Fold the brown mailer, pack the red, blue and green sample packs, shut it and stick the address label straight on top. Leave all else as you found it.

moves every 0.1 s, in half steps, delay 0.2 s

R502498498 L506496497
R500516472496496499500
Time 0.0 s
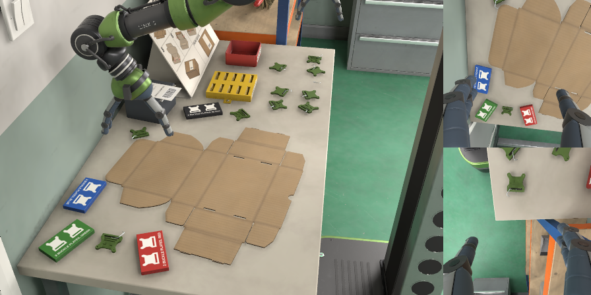C538 R584690688500600500401500514126t500425646i512574647m488574647e596627609 L449678498500600500599500486126t500575645i512426647m488426647e509584487

R497544434487492496500
R496570396479486491500 L506498497
R497578377474484489500
R502564395479486491500
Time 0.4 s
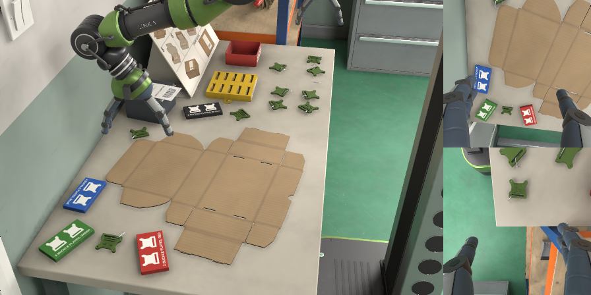C538 R584695682501600496401502512126t500425646i512574647m488574647e596628607 L449678498500600500599500486126t500575645i512426647m488426647e509584487

R503538435
R502514471494498499500
Le504506499
hold
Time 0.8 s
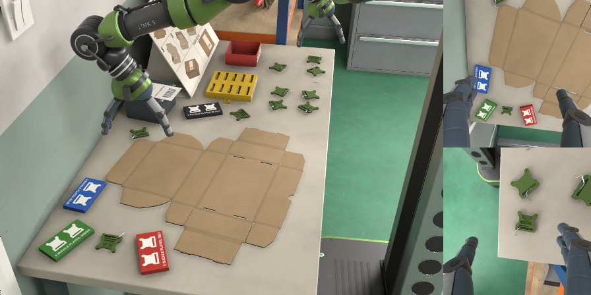C538 R584704666507599485400508504126t500425646i512574647m488574647e598630599 L449678498500600500599500486126t500575645i512426647m488426647e508583487

R502498500500500500500
hold
hold
hold
hold
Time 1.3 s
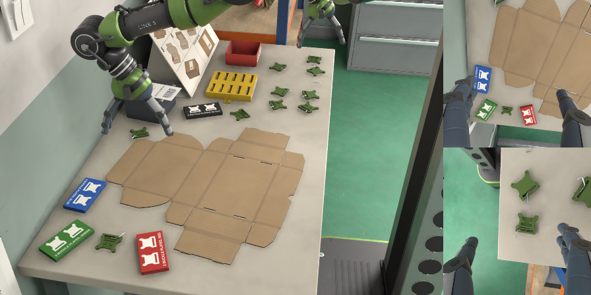C538 R584705666507599485400508504126t500425646i512574647m488574647e598630599 L449678498500600500599500486126t500575645i512426647m488426647e509584487

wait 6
R458480520517496510500t500505500i500495500m500495500 L498498502499494506500
R413462540535494517500t500512500i500488500m500488500 L491498509497486510500
R376444550546492526500t500511500i500489500m500489500 L488500514498480512500
R363436545547492530500t500511499i500490499m500490499 L484498514498478514500
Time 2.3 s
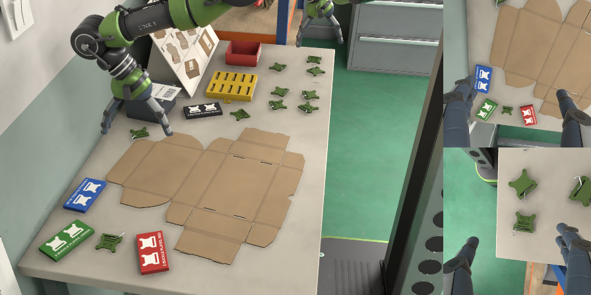C538 R581703667505599489400505503124t500428646i512570647m488570647e598630599 L449678498498600499599501488126t500575645i512426647m488426647e509585487

R362430535545492532500t500511499i500490499m500490499 L486498514498478514500
R362426525541494535500t500511500i500489500m500489500 L486498514498478514500
R365420515537494537500t500512500i500488500m500488500 L488498516498478512500
R366416506536496539500t500513496i500487496m500487496 L488496516498478512500
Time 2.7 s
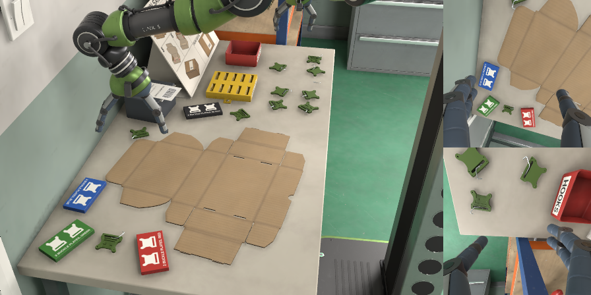C538 R557693676489598516401489498094t500444645i512555646m488555646e596630596 L446678501491600497600509500126t500575645i512426647m488426647e513590488

R366412496532496542500t500512492i500488492m500488492 L488496516498476512500
R369410488530498544500t500514485i500487485m500487485 L490494516500476512500
R374408477526498545500t500506496i500498500m500498500 L490494516499476510500
R377404469523498547500t500509498i500494499m500494499 L492492515501476510500
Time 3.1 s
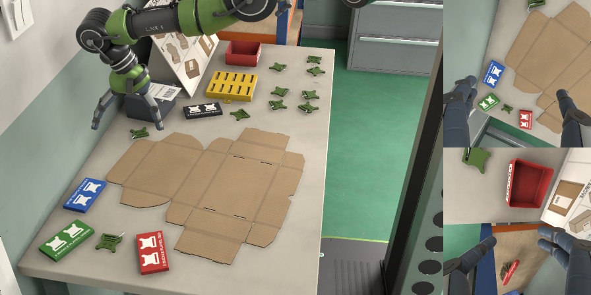C538 R534679677467588534406468491062t500460640i512539641m488539641e595630594 L443678504485599494598516513126t500575645i512426647m488426647e515593488

R380402462519498548500t500502496i500497496m500497496 L494494515501476510500
R383400456515498548500t500506497i500494496m500494496 L496492517501476510500
R390398447511500549500t500511495i500492497m500492497 L496492517501476510500
R395396440509500551500t500497500i500503500m500503500 L496490517501476510500
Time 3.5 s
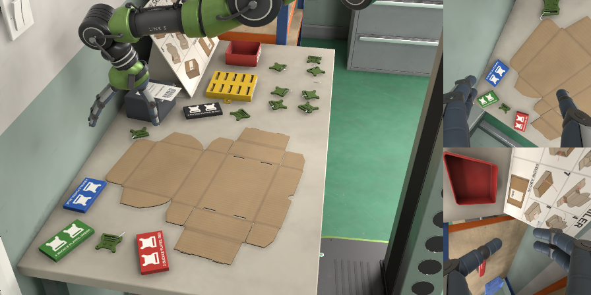C538 R509661672443569545419444485045t500469632i512531634m488531634e594630592 L441677507479597491593522528126t500575645i512426647m488426647e518596489

R400394431505502554500t500503494i500496494m500496494 L498492516503476508500
R405394426501502554500t500494498i500503496m500503496 L500490518503476508500
R410394420496502555500 L502490518505476507500
R415394413490502556500i500503500m500503500 L504490518505476505500
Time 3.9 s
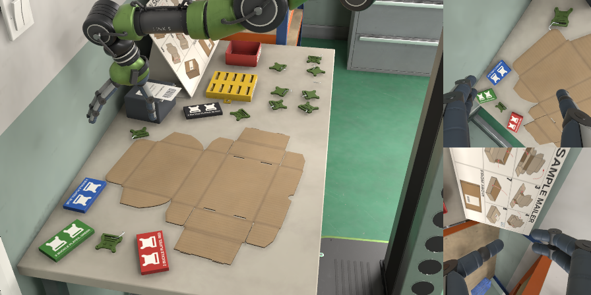C538 R493645663428550549436425483038t500473629i512528631m488528631e593630591 L440676510476597489588526540126t500575645i512426647m488426647e520598490

R422394406484502557500 L503488520505476505500
R427396399478502558500 L505488520505476505500
R431398394469504557500 L507488519505474505500
R434402388460504558500 L507488519505474505500
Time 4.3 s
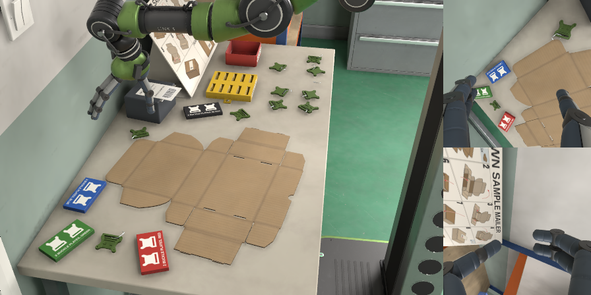C538 R479627648417528548463408489045t500468629i512531630m488531630e592630589 L440674513475596488581528552126t500575645i512426647m488426647e522601490

R437412382447506558500 L509486521506474503500
R441426377435508553500 L509486521506476503500
R445448380423510545500 L511486521508476503500
R448474386416512536500 L513486520508476501500
